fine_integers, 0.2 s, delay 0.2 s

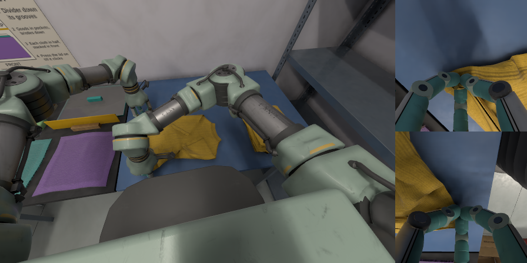R 317 129 22, 0 11 -99, -85 53 5, 1, tips 0 -9 147, 5 4 146, -8 6 147. L 614 147 25, 0 0 -100, -4 -100 0, 2, tips 0 7 147, 9 -5 148, -9 -6 146. Base. Head -12 54. Camera 98 -13 551, 57 -12 -82, -20 -98 0
31729,12936,2250,-14956,26970,1422,56,0,-924,14684,456,387,14586,-781,562,14658,61355,14716,2464,31393,-562,-9,200,0,681,14696,852,-504,14769,-853,-574,14639,0,0,0,-2020,9502

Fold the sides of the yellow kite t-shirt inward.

30674,12998,2561,-14966,26972,1419,2610,0,-2331,14660,1972,1169,14621,-2021,1158,14633,61383,14711,2448,31385,-567,6,3449,0,-1955,12829,-2539,1420,11804,2285,1328,11880,0,1,3,-2039,9500
